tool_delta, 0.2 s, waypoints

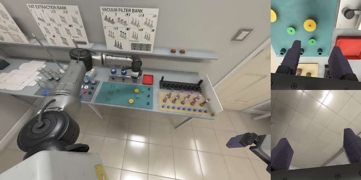R 329 317 -13, 0 100 0, 57 0 -82, 94. L 5 566 525, 0 100 0, 31 0 95, 53. Head 55 54. Camera 1517, 0 81 58, 100 0 0

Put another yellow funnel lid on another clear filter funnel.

R500500500 L494488550500500500500
